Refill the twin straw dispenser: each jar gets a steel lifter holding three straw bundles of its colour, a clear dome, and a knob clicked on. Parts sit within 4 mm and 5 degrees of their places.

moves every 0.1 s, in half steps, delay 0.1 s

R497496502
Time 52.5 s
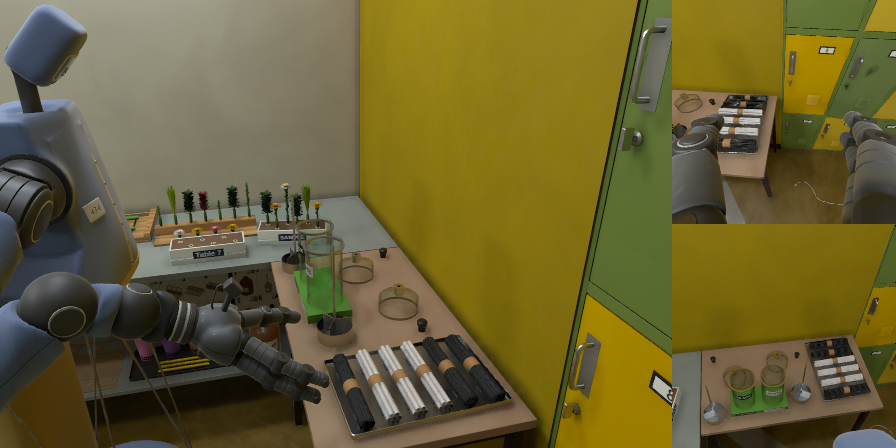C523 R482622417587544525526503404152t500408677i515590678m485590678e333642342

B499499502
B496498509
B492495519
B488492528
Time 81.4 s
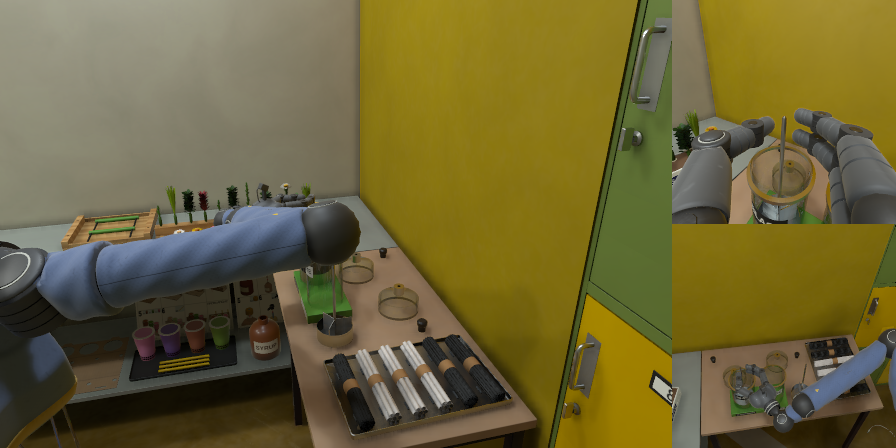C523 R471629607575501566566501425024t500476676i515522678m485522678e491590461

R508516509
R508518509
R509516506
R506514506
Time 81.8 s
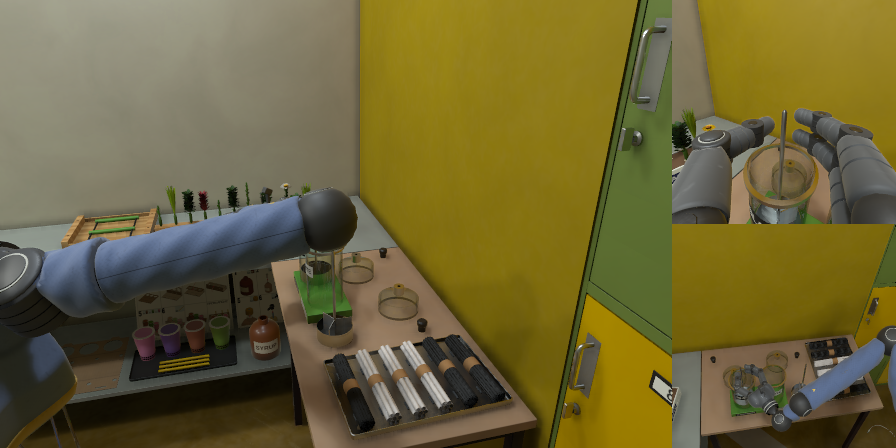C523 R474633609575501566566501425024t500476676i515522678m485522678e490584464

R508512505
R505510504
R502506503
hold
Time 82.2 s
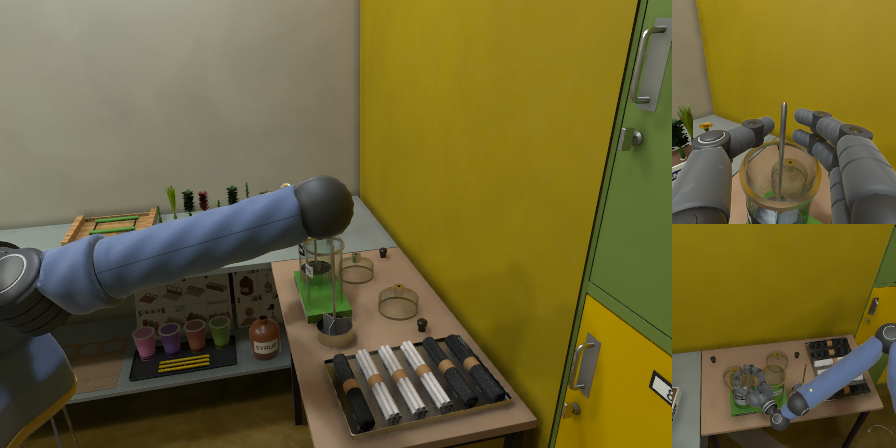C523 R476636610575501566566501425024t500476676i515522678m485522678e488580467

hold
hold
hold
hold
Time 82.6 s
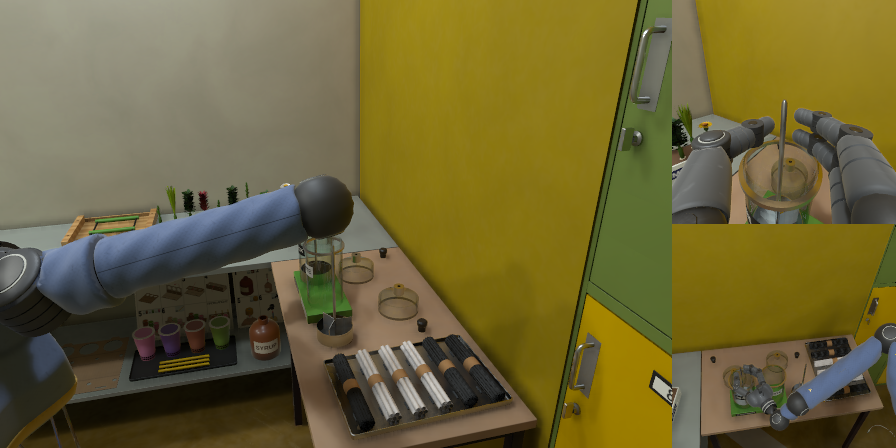C523 R476637610575502566566501425024t500476676i515522678m485522678e488580467

Rt500505500i500495500m500495500
hold
Ri500495500m500495500
Rt500505500i500495500m500495500
Ri500495500m500495500
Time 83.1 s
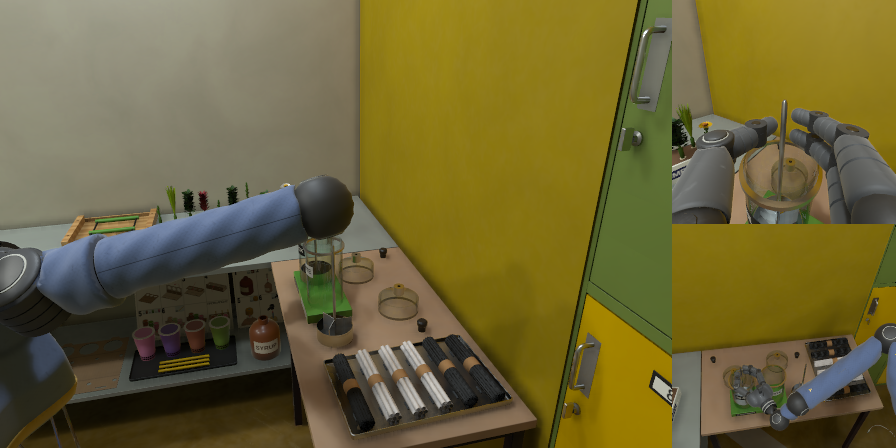C523 R476637610575502566566501425015t500480676i515518678m485518678e488580467

Rt500504500i500495500m500495500
Rt500504500i500495500m500495500
Rt500505500i500495500m500495500
Rt500501500i500499500m500499500
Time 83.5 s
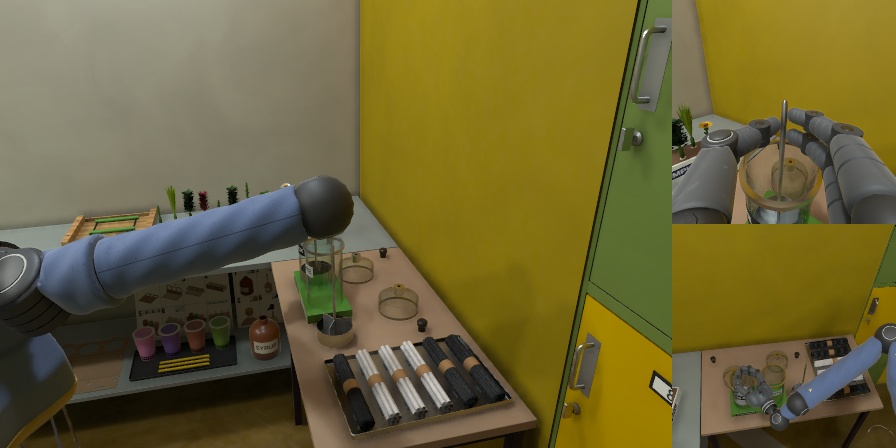C523 R476637610575502566566501425006t500485677i515513678m485513678e488580467

Rt500508496i500494497m500494497
Rt500516492i500487494m500488494
Rt500521489i500483492m500483492
hold
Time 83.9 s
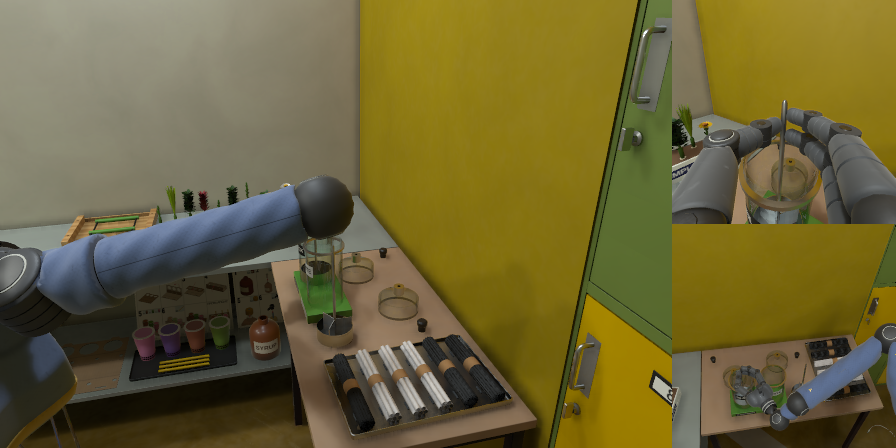C523 R476637610575502566566501425002t500487676i515511678m485511678e488580467

R497494499t500520490
R497492499i500483492
R497490499
R497490499
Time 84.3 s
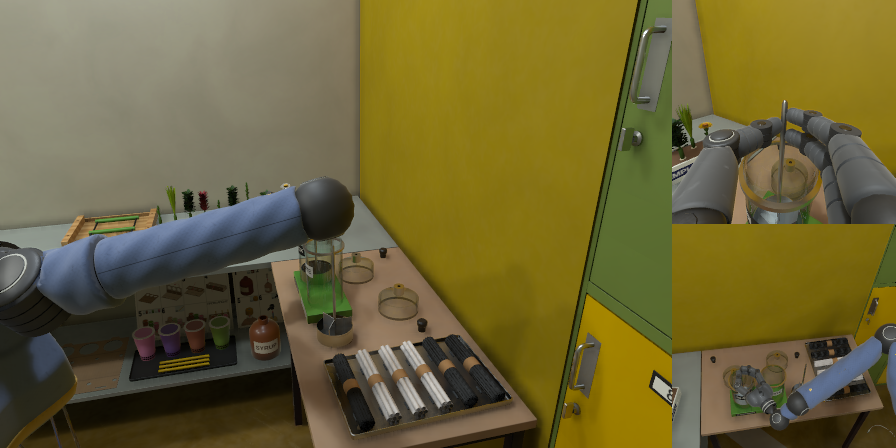C523 R476636610575502566566501425002t500487676i515511678m485511678e489581467

R497490499
hold
hold
R494494499
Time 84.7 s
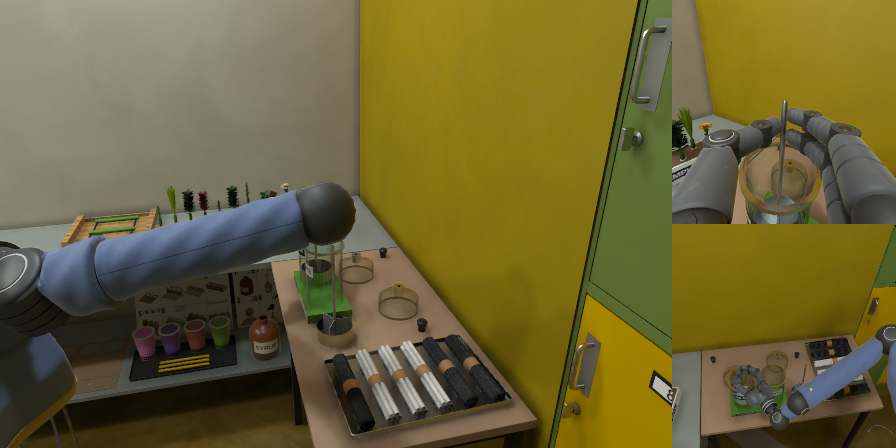C523 R476636610575502566566501425002t500487676i515511678m485511678e489583465

hold
hold
R496496500499496498500
R497496499499492498500
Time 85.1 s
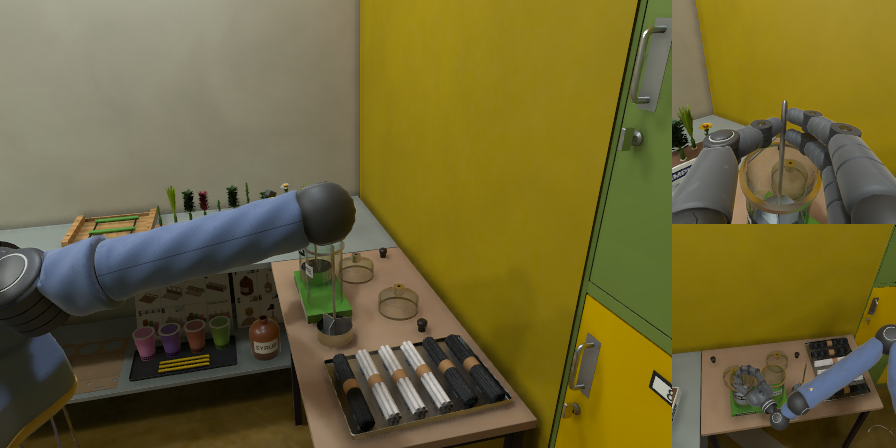C523 R476635610575502566566501425002t500487676i515511678m485511678e489583465

R494496501500488500500
R497496499500488500500
R497500499498488501500
R501502494498490501500
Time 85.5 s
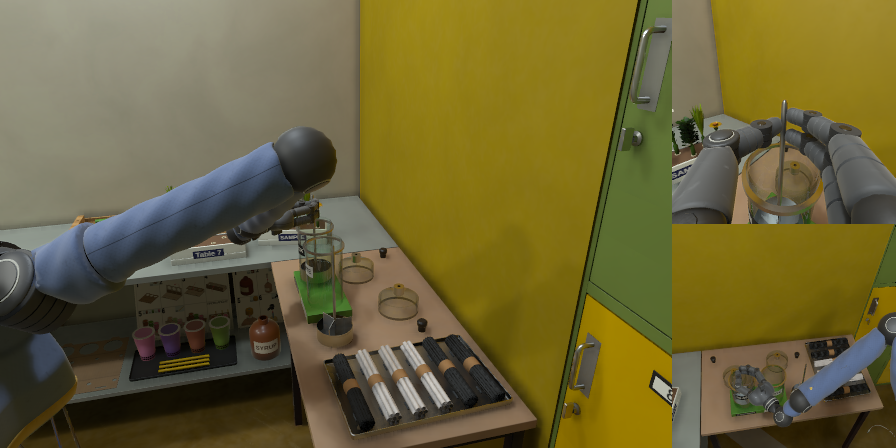C523 R475635611569501572572500431002t500487676i515511678m485511678e480559471

R501508494498492501500e437410551
R499506498498492501500e432420561
R500502496498490501500e427430564
R505492492500490500500e437444553
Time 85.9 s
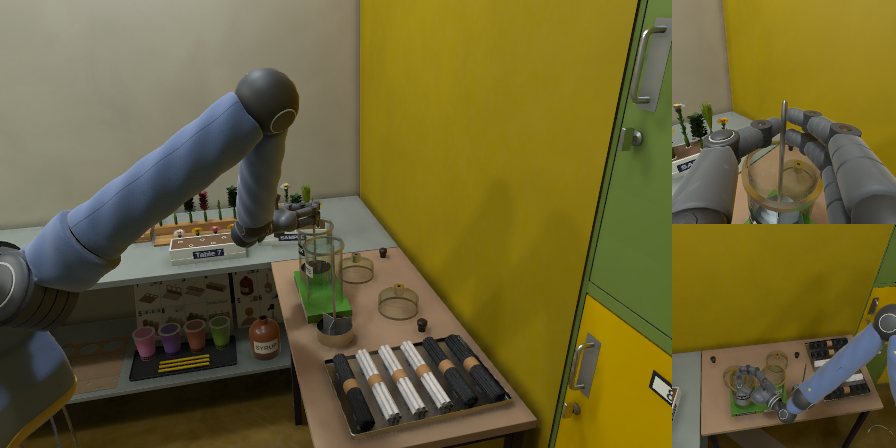C523 R476637610563502577577500437002t500487676i515511678m485511678e464534484

R503494493500492500500e484488519
R502496496500492500500e516518499
R502496496500488500500e520524497
R502494496502478499500e520522495
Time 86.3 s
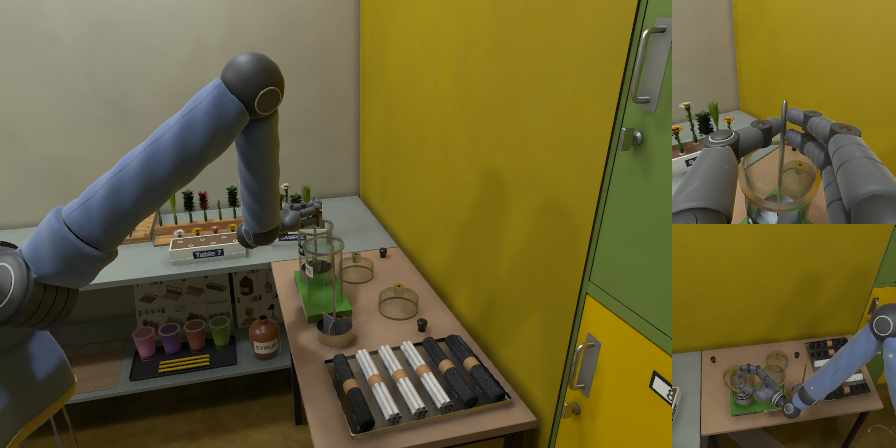C523 R476636610558503582582500442002t500487676i515511678m485511678e457528489

R501494497502468499500e535532469
R502494499502464499500e556544435
R504496495502464499500e566554412
R504498495502468499500e560556411
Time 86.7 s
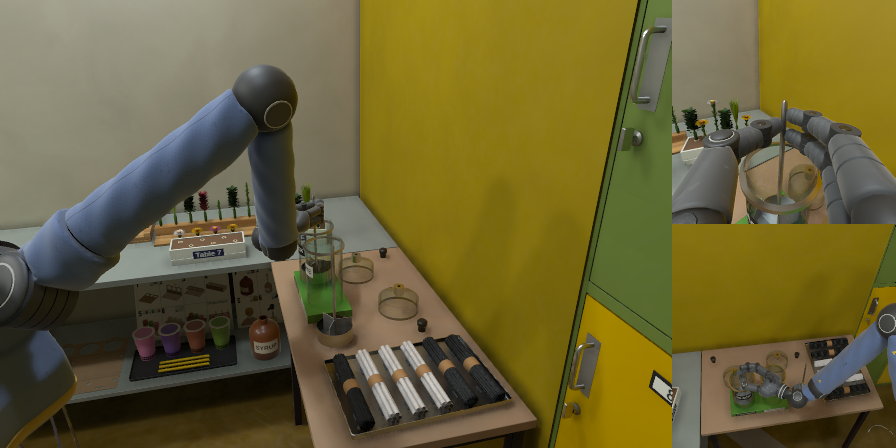C523 R477636610539502592592500461002t500487676i515511678m485511678e463533482

R501502494500472500500e547550424
R499502498500478500500
R497502499500484500500
R496502500
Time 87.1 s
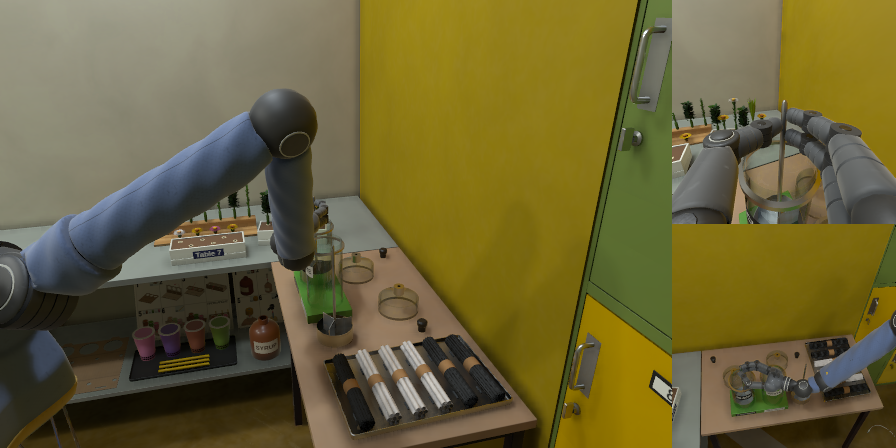C523 R477636609522502598598500478002t500487676i515511678m485511678e472541467

R497502499500496500500
R499500498
Rt500513494i500489495m500489495
Rt500503499i500497499m500497499
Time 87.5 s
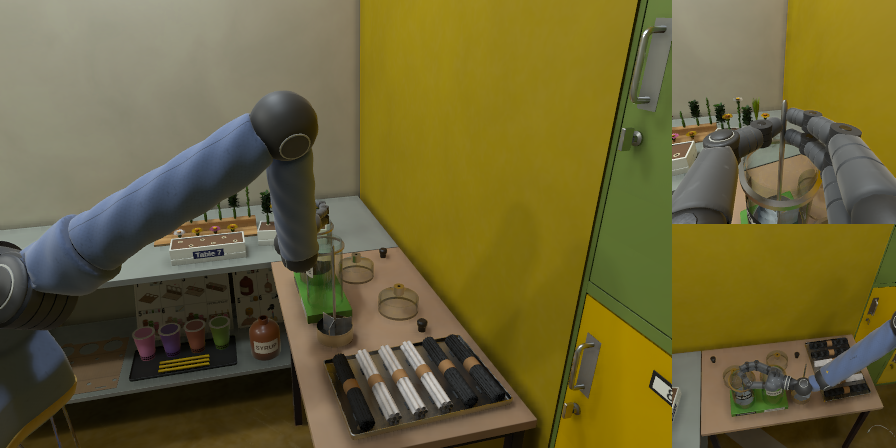C523 R477637609519502598598500481002t500487676i515511678m485511678e473542466

Rt500499500i500501500m500501500
Rt500498500i500502500m500503500
Rt500497500i500503500m500504500
Rt500495500i500506500m500506500
Rt500492500i500508500m500507500
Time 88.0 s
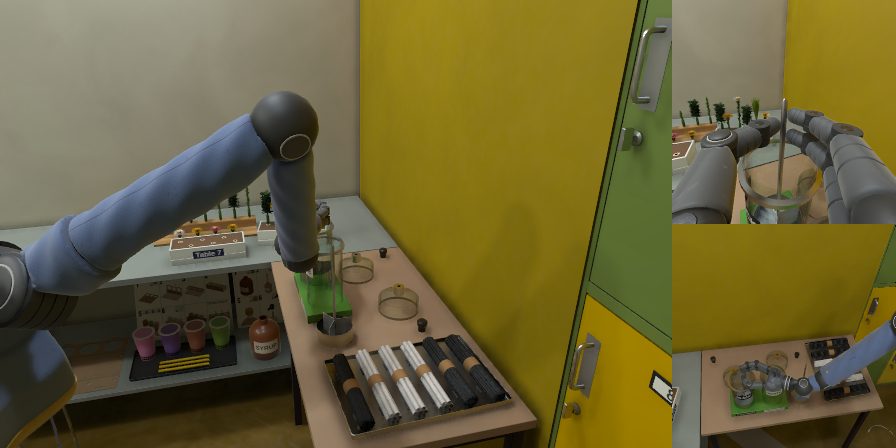C523 R477637609519502598598500481007t500484676i515513678m485514678e473542466

Rt500495500m500506500
hold
hold
hold
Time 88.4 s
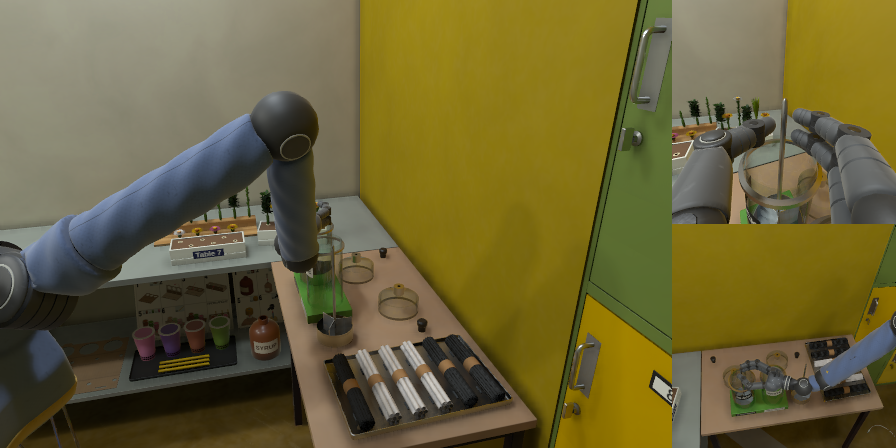C523 R477637609519502598598500481021t500478676i515521678m485521678e473542466

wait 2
Rt500499500
R496494498
R496490493
R495482489
R495474484
R494472483
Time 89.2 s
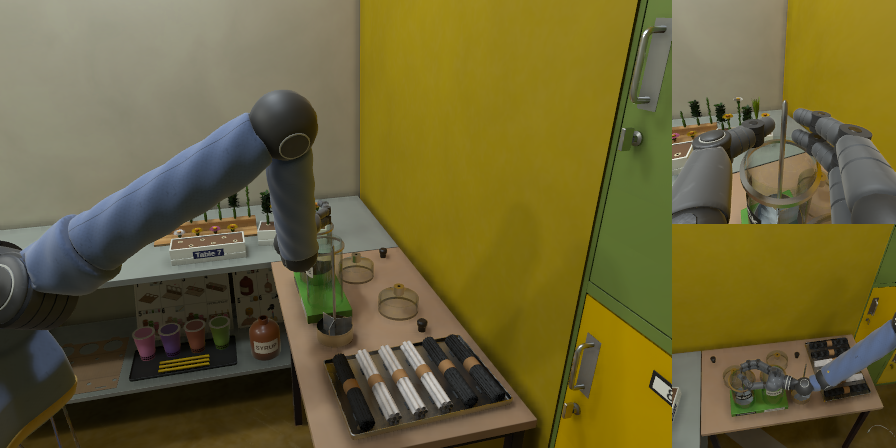C523 R477636608519502598598500481022t500477676i515521678m485521678e472541465

R494470483
R494472483
R495476484e492488486
R495482489
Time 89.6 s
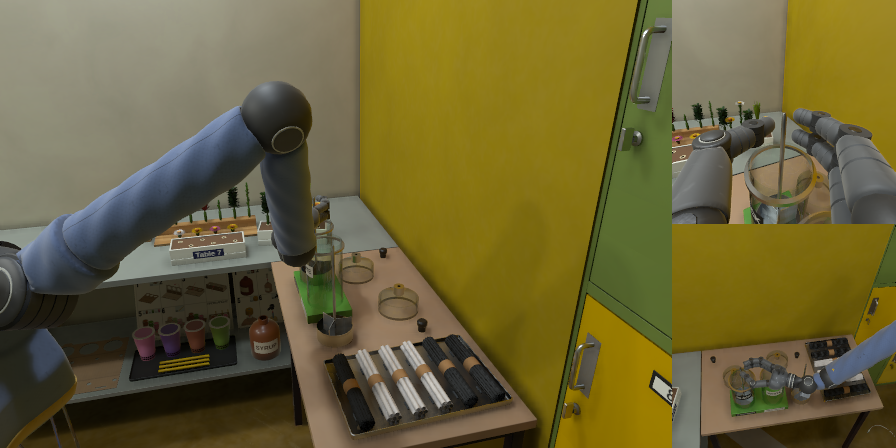C523 R476630605519502598598500481022t500477676i515521678m485521678e470537459

R497488495
hold
hold
hold
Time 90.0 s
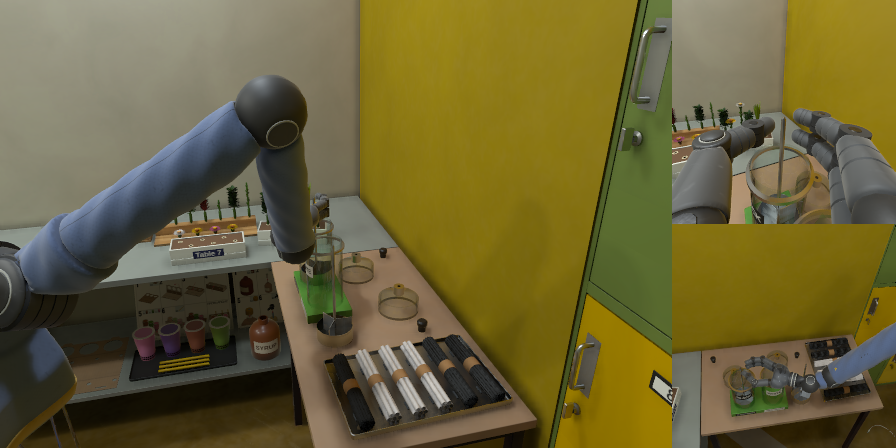C523 R476629603519502598598500481022t500477676i515521678m485521678e469535458

hold
hold
R496494498
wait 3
R503492482500498500500t500498500i500502500m500502500
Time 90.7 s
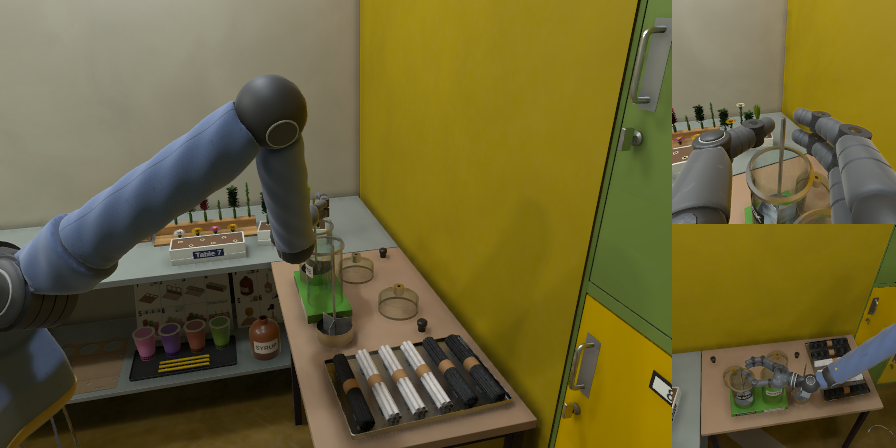C523 R476628603519502598598500481022t500477676i515521678m485521678e469534458

R507486463500494500500
R513478440502492499500e498494440
R519474425502488499500e492488430
R525470407500486500500e484482418
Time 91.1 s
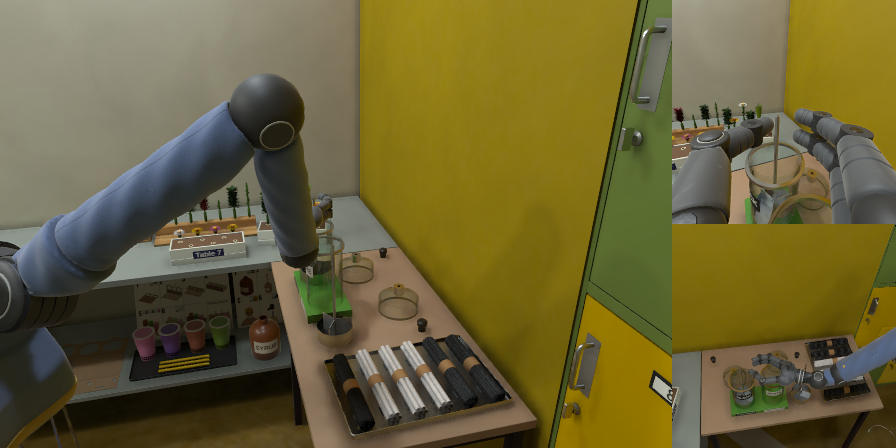C523 R478626594515502599599500485026t500475676i515523678m485523678e468533450

R529468395500484500500e478478412
R530470385500482500500e476480416
R533474383500482500500e477484425
R535480382502482499500e481492432
